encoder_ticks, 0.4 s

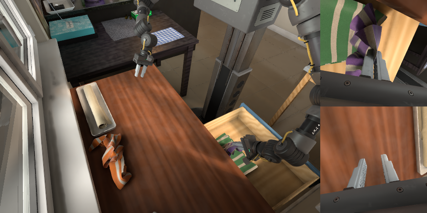R joints 38 43 -77 109 -36 -54 25, 466 -203 911, 47 16 -87, 88 -3 47, 31. L joints -7 48 -23 64 -62 13 60, 226 408 774, 3 -65 -76, -4 -76 65, 4. Torso joints 940. Camera 783 602 1606, -32 -57 -76, -86 51 -1
2480,2535,1176,3291,1642,1433,2331,31,1965,2598,1787,2774,1341,2191,2731,4,940

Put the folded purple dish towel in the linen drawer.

2480,2535,1176,3291,1642,1433,2331,31,2023,2588,1734,2643,1339,2239,2657,4,940
